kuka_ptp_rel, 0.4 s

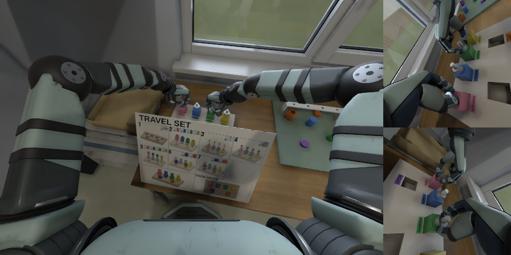R joints 114 25 43 94 21 2 -55, 573 -96 849, 0 -1 -100, 80 60 0, 16, tips 12 25 104, 20 55 105, 5 52 105, -9 35 49. L joints 113 9 30 75 1 -18 -56, 609 39 850, 0 0 -100, -60 80 0, 11, tips 17 -27 103, 19 -47 104, 5 -54 105, -8 -34 49. Torso joints 679. Base. Head 0 57. Camera 124 -1 1398, 54 0 -84, 0 -100 0

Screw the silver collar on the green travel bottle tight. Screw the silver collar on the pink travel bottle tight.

R: PTP_REL {A1 -0.52, A2 -6.93, A3 5.05, A4 1.75, A5 19.89, A6 13.24, A7 33.50}
R: GRIP(1.5)
R: SET_thumb({thumb_x -1.2, thumb_y -8.1, thumb_z 2.9})
R: SET_index({index_x 0.9, index_y 5.1, index_z 2.1})
R: SET_middle({middle_x 0.1, middle_y 3.0, middle_z 1.6})
R: SET_ring({ring_x 0.0, ring_y 0.5, ring_z -1.3})
L: PTP_REL {A1 -8.76, A2 -2.95, A3 -1.76, A4 -21.26, A5 -12.51, A6 -27.31, A7 -15.91}
L: GRIP(0.1)
L: SET_thumb({thumb_x 2.5, thumb_y 3.9, thumb_z 1.5})
L: SET_index({index_x 0.5, index_y -3.8, index_z 1.2})
L: SET_middle({middle_x 0.1, middle_y -3.0, middle_z 0.9})
L: SET_ring({ring_x 0.0, ring_y -0.6, ring_z 0.3})
SET_torso({t1 -1.0})
